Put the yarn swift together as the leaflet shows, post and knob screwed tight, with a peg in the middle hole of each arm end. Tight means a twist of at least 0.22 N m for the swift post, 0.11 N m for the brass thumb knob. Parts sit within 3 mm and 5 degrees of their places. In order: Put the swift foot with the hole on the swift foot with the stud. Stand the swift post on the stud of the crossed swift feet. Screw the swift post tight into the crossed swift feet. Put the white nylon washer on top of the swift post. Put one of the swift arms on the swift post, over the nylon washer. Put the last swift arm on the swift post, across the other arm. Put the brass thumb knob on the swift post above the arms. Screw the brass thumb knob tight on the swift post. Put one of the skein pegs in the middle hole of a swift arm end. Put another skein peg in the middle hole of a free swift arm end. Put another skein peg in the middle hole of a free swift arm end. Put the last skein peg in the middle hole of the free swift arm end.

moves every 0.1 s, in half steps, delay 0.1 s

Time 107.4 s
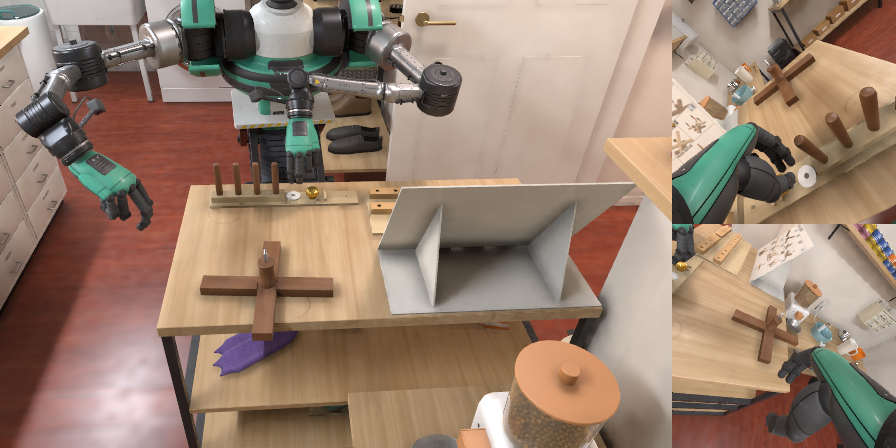C537 R409652452500600500595500468049t515514624i524578625m507579626r490540566l479539560e366614537 L482676526500600500492500600005t515463624i524443625m506443625r490460566l478461559e565629553

L500528500
L500508500
hold
hold
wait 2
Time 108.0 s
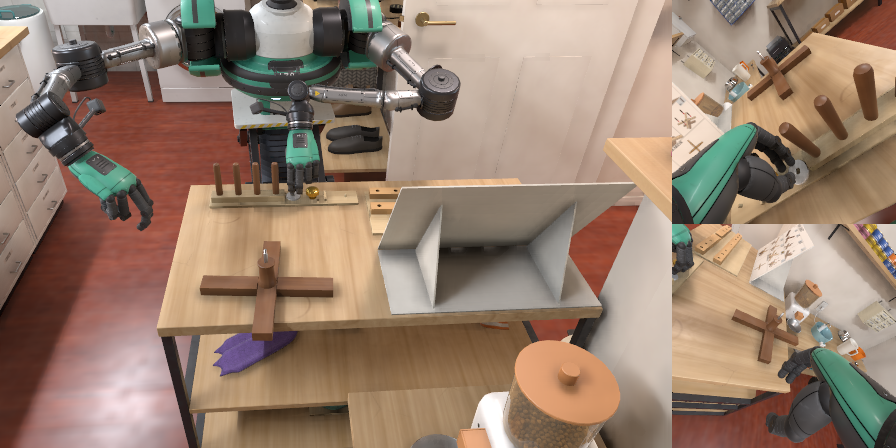C537 R409652452500600500595500468049t515514624i524578625m507579626r490540566l479539560e366614537 L482682526500600500492500600005t515463624i524443625m506443625r490460566l478461559e565633554

L499500501
hold
L499498501
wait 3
Lt500505501i500493502m500503497
Lt499520503i499477504m499512485
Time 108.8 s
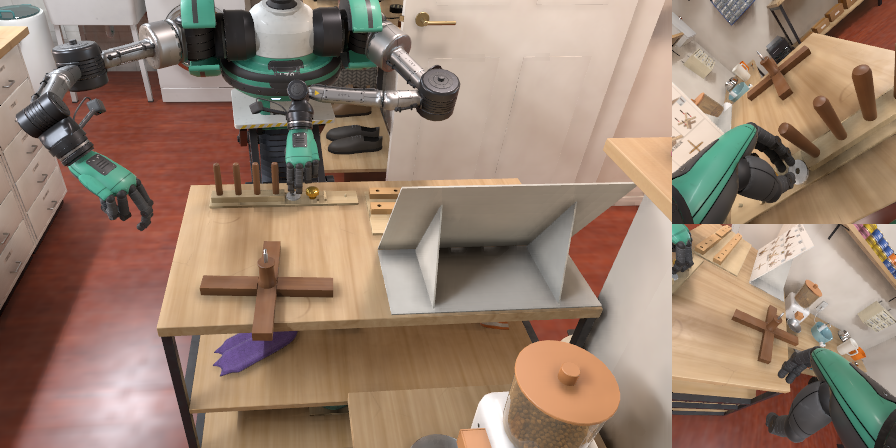C537 R409652452500600500595500468049t515514624i524578625m507579626r490540566l479539560e366614537 L482681526500600500492500600005t515463624i524443625m506443625r490460566l478461559e565633554

Lt500536502i495462501m499517466
Lt501540498i495462497m500509458
Lt501530496i495474495m501500466
Li495488496
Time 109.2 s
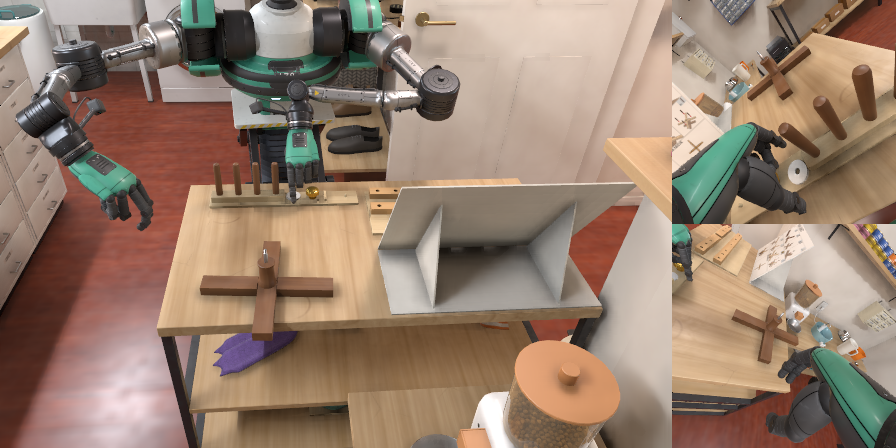C537 R409652452500600500595500468049t515514624i524578625m507579626r490540566l479539560e366614537 L482681526500600500492500600056t515501626i520401626m505459584r490460566l478461559e565633554

hold
hold
hold
L500502500t500498501i500503501
L497504500t500493501i500508500
